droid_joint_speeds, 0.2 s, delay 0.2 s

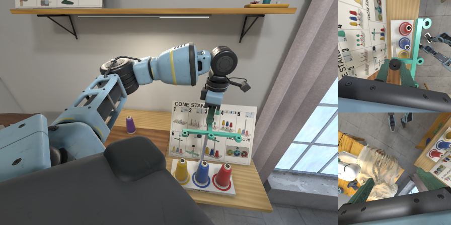R joints 127 33 -74 96 -65 115 -108, 402 -159 498, 0 0 -100, 0 100 0, 110. L joints 113 54 -88 99 96 -99 166, 476 315 322, 1 1 -100, -85 -52 -2, 27. Torso joints 495. Base. Head 53 34. Camera 97 70 637, 50 66 -56, 80 -61 0

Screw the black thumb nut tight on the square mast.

[0.00, 0.00, 0.00, 0.00, 0.00, 0.00, 0.00, 0.00, -0.08, 0.01, 0.11, 0.01, -0.03, -0.03, -1.42, 1.00, 0.000, 0.000, 0.000, 0.00, 0.00, 0.00]
